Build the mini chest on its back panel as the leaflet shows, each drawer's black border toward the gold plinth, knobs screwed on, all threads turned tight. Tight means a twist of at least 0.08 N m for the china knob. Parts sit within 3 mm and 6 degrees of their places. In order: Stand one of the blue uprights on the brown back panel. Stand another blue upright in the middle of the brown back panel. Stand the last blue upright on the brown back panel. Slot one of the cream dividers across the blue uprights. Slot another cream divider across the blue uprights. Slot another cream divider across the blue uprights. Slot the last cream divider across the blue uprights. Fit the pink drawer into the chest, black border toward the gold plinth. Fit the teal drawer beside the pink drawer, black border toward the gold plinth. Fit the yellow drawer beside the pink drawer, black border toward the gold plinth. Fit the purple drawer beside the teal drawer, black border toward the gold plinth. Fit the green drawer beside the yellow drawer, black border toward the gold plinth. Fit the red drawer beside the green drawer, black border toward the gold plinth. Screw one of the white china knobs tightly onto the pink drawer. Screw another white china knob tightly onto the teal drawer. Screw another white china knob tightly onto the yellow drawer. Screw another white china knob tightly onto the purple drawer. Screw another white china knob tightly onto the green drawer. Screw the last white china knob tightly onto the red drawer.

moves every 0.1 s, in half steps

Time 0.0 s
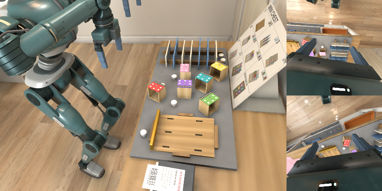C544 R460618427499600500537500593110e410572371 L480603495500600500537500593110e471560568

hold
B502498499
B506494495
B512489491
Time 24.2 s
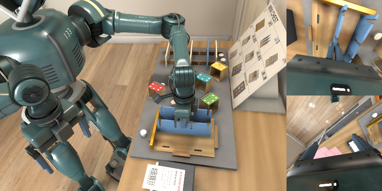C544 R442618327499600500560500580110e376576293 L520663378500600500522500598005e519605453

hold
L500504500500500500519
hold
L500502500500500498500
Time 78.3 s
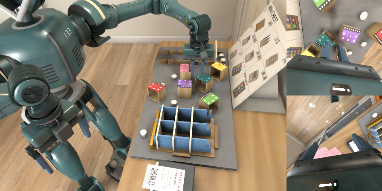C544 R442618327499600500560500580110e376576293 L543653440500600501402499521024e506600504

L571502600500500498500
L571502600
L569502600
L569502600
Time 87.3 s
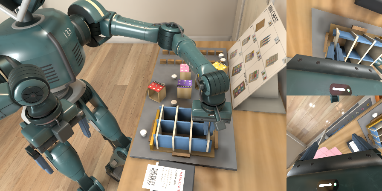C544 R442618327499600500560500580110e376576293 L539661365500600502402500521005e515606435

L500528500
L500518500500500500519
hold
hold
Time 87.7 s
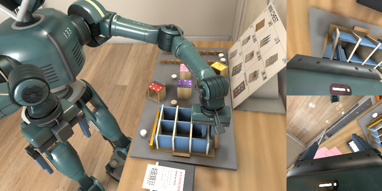C544 R442618327499600500560500580110e376576293 L539664365500600502402500521020e514608435

hold
hold
hold
L500488500
L500474500500500500496
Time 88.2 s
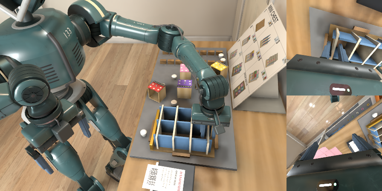C544 R442618327499600500560500580110e376576293 L538663365500600502402500521024e515608435

L500452500
L498440502
L498454514
L498478532500504500500
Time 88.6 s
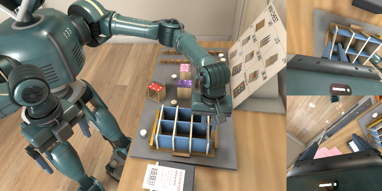C544 R442618327499600500560500580110e376576293 L538653366501600501402500521020e516603437

L498494563500508500500
L495500591500510502500
L494504612500510502500
L493504622500512500500
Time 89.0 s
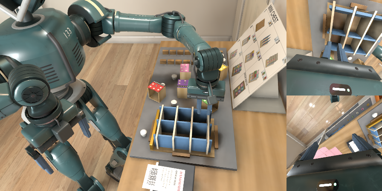C544 R442618327499600501560500580110e376576293 L537652385501600501404500528020e519604456

L494504626500514500500
L492504626500514502500
L494506626500514502500
L494506626500514502500
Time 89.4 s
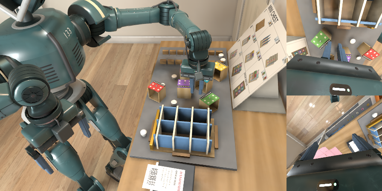C544 R442618327499600501560500580110e376576293 L535653412501600501407501538020e516603483

L494504626500514502500
L493504624500512502500
L491504624500512502500
L493504622500514500500
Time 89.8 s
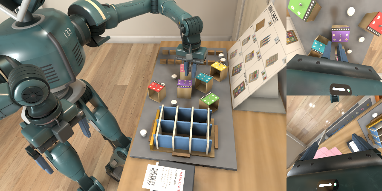C544 R442618327499600501560500580110e376576293 L534653439500600500412500547020e503599507

L493504606500512500500
L495504585500508500500
L499502553500506500500
L499500526
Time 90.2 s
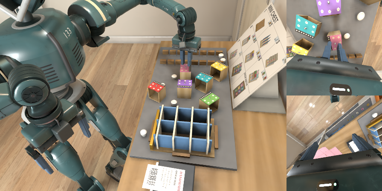C544 R442618327499600500560500580110e376576293 L532654458501600500415501553020e491593520

hold
L500502502
hold
hold
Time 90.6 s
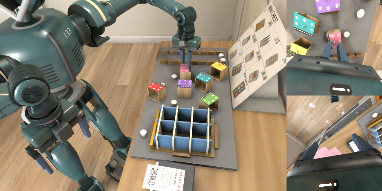C544 R442618327499600500560500580110e376576293 L532654459500600500416500553020e490593520

hold
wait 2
L500510498
L498520496
L498524498
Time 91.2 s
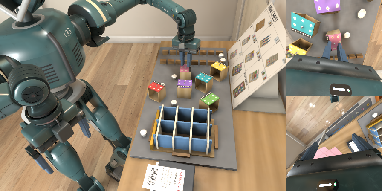C544 R442618327499600500560500580110e376576293 L532656459500600500415500553020e491593520

L500522498
L500514500
hold
hold
